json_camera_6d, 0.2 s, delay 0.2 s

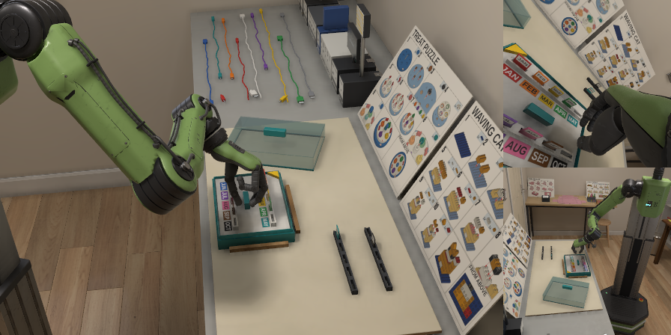R -13 70 1466, 4 97 22, 100 -2 -9, 15, tips 15 32 125, 23 62 125, 6 62 126, -10 40 66. Base. Camera 1789, -5 -83 -55
{"arm": {"position": [-0.013, 0.070, 1.466], "rotation": [0.084, -0.227, 0.970, 0.996, -0.022, -0.091], "gripper": 0.015, "thumb": [0.015, 0.032, 0.125], "index": [0.023, 0.062, 0.125], "middle": [0.006, 0.062, 0.126], "ring": [-0.010, 0.040, 0.066]}, "base": [0.000, 0.000, 0.000]}

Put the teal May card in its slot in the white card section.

{"arm": {"position": [-0.013, 0.069, 1.467], "rotation": [0.084, -0.227, 0.970, 0.996, -0.021, -0.091], "gripper": 0.016, "thumb": [0.015, 0.031, 0.125], "index": [0.023, 0.062, 0.125], "middle": [0.006, 0.062, 0.126], "ring": [-0.010, 0.040, 0.066]}, "base": [0.000, 0.000, -0.072]}
